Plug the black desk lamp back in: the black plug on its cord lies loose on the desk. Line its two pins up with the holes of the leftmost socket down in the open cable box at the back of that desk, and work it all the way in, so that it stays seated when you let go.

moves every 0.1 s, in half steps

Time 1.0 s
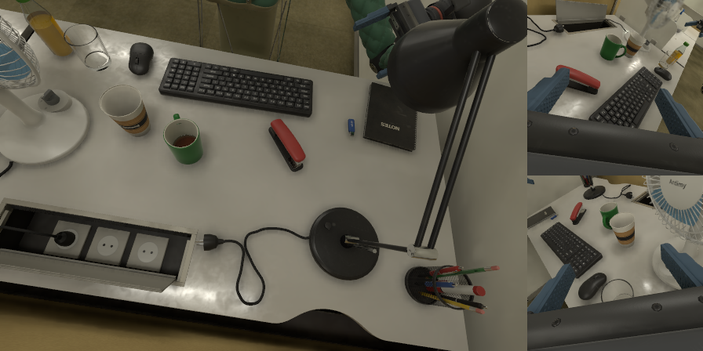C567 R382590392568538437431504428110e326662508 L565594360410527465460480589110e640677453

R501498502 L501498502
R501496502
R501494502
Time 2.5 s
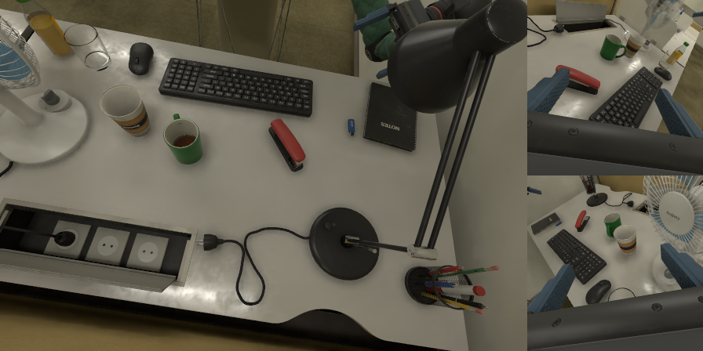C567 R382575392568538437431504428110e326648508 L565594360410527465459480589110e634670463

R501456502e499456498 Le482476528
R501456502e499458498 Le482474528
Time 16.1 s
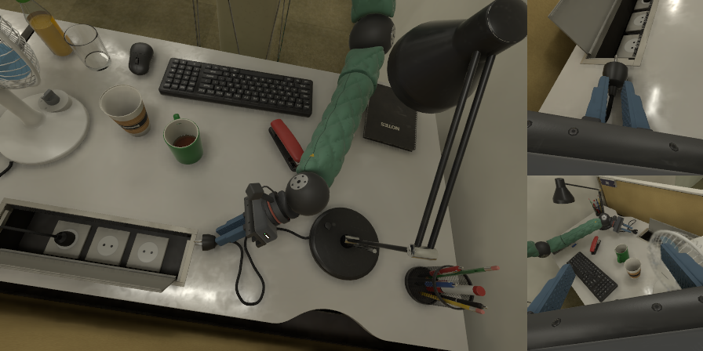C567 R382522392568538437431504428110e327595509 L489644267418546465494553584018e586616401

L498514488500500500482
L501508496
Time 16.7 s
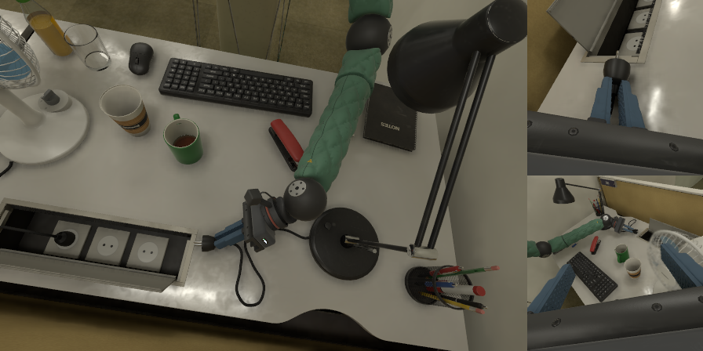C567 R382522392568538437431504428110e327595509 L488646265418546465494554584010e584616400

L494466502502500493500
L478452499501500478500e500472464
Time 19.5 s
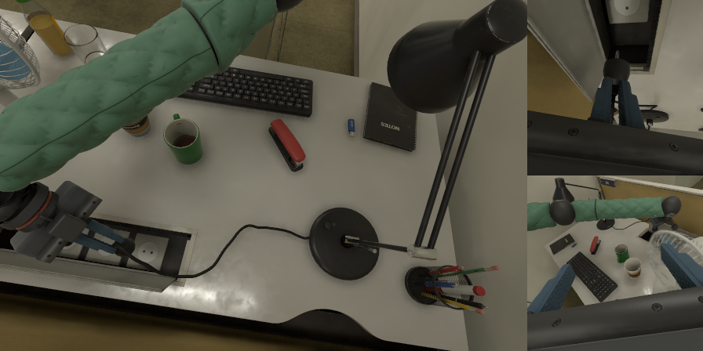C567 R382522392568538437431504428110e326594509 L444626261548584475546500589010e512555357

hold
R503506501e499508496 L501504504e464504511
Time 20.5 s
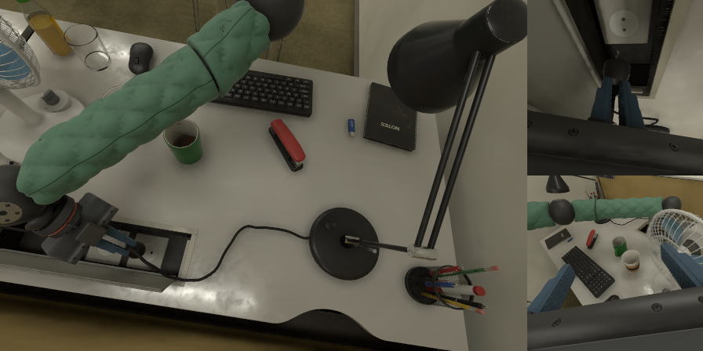C567 R382539392568538437431504428110e327611509 L444642261548584475545500589010e511570358

R503538503e499540496 L503536503e465538510
R503536501e498540494 L503534503e467538509
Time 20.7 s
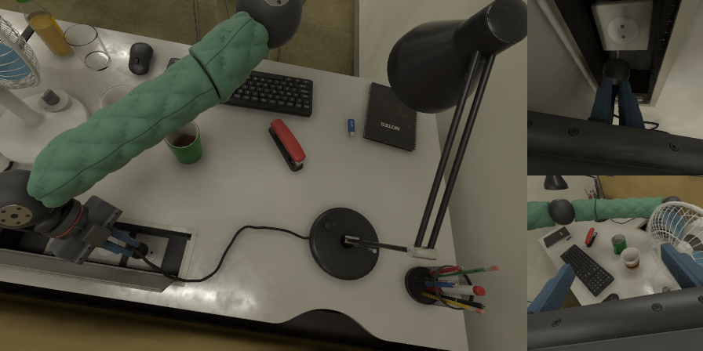C567 R382544392568538437431504428110e327615509 L444647261549584475545500589010e511575358

R503530501e495536493 L501530504e469536509
R503520503e490526491 L501518504e475530507
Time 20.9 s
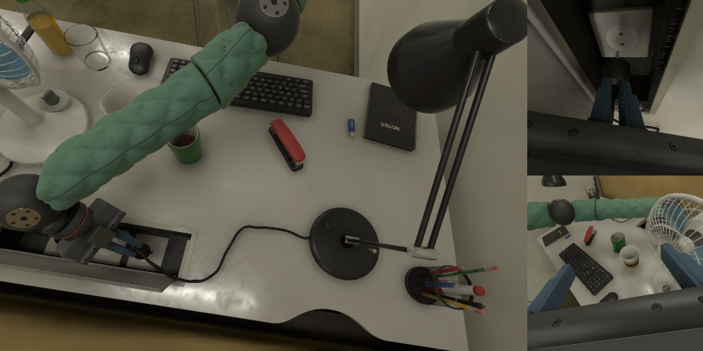C567 R382547392568538437431504428110e327619509 L444651261549584475546500589010e511579358

L503506503
hold
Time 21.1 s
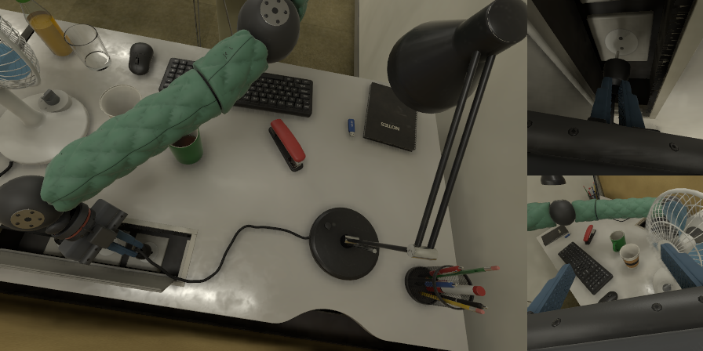C567 R382549392568538437431504428110e326621508 L444652261549584475546500589010e512582357

hold
hold
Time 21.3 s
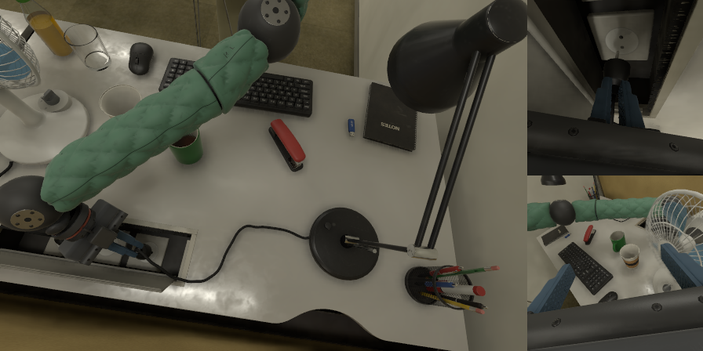C567 R382549392568538437431504428110e326621509 L444652261548584475546500589010e512581357

hold
L498512505499502496500
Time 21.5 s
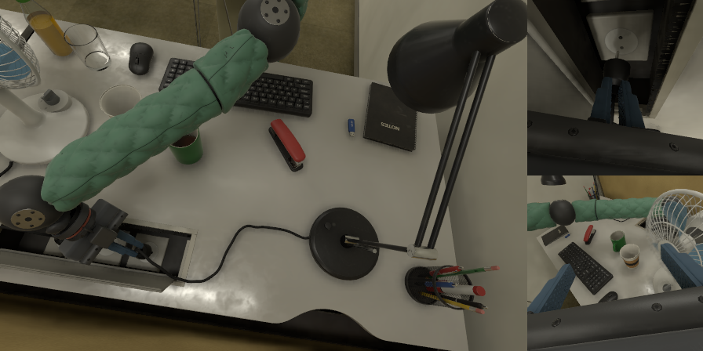C567 R382549392568538437431504428110e326621509 L444652261548584475546500589010e512581357

L496524508497504492500e445494518
L496524508e447494517
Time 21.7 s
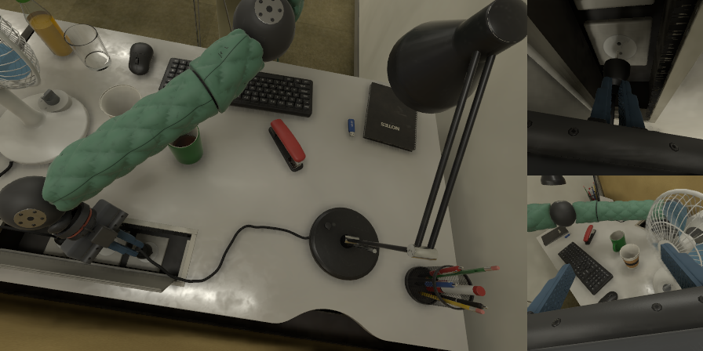C567 R382549392568538437431504428110e326621509 L443656262551582474547499588010e509581358

L499512504
L500512506500500500500
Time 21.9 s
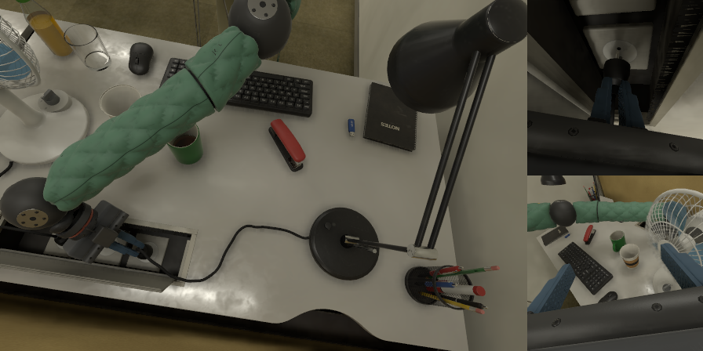C567 R382549392568538437431504428110e326621509 L443657262551582473547500588010e508581359

L504510505
L503510503
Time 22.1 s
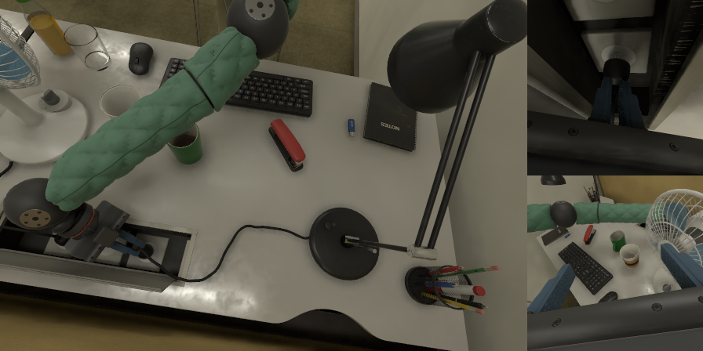C567 R382549392568538437431504428110e326621509 L443659262551582473547500588010e507581359

L503508503
L503508503
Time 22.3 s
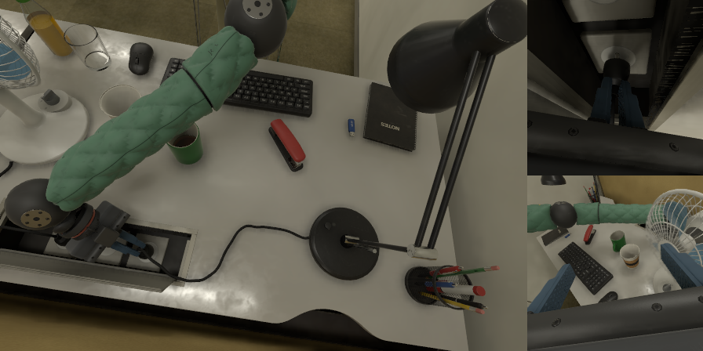C567 R382549392568538437431504428110e326621509 L443659262552581473547499588010e506581360

hold
hold
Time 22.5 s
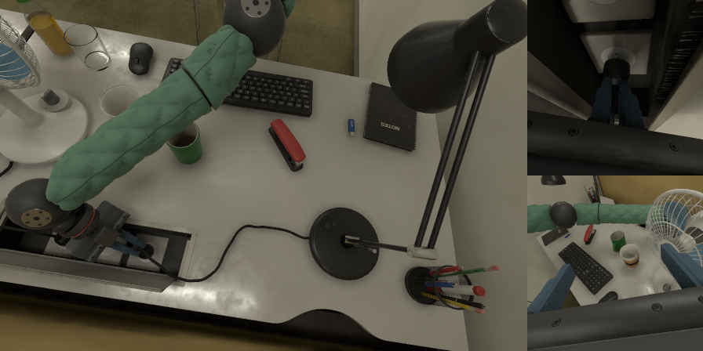C567 R382549392568538437431504428110e326621509 L443659262552581473547499588010e505582360

L503512503
L503518503
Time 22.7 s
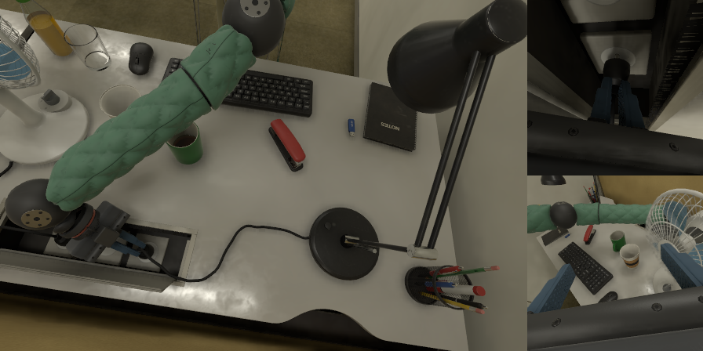C567 R382549392568538437431504428110e326621508 L443660262552581473547499588010e505582360

L504522505
L504524505
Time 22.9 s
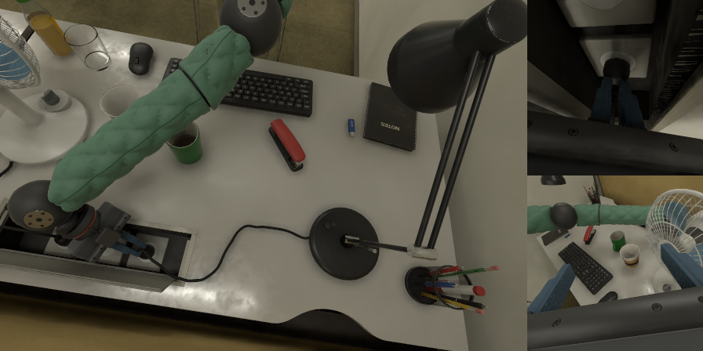C567 R382549392568538437431504428110e326620508 L443661262552581473547499588010e504582361

L506532504
L506538504
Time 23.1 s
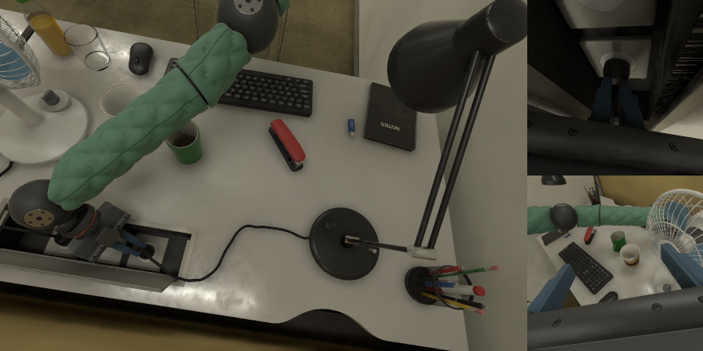C567 R382549392568538437431504428110e326620508 L443661262553580472547500588010e502582362

L508544504
L508542504
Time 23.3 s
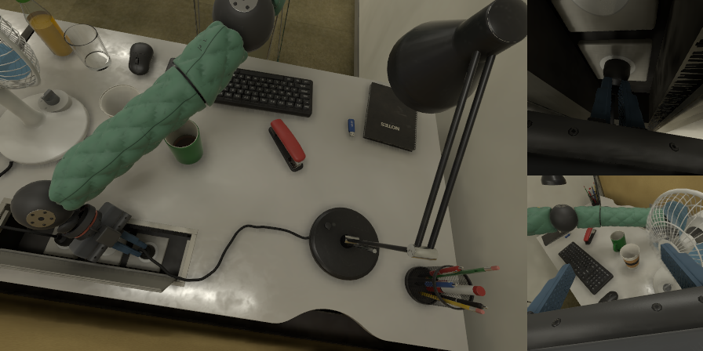C567 R382549392568538437431504428110e326620508 L443662262553580472547500588010e500583363

L508542504
hold
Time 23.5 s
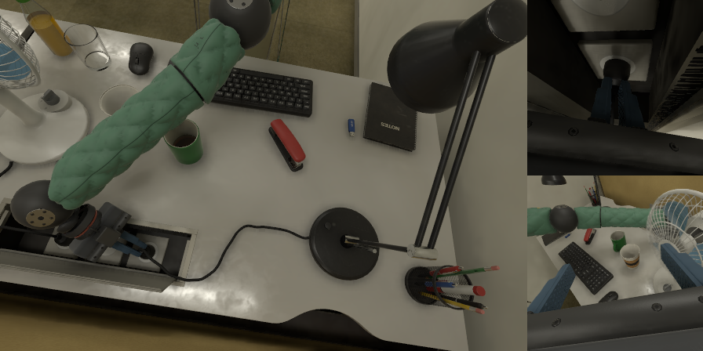C567 R382549392568538437431504428110e326620508 L443662262554579472547500589010e498582363

L508542504505502507500
hold
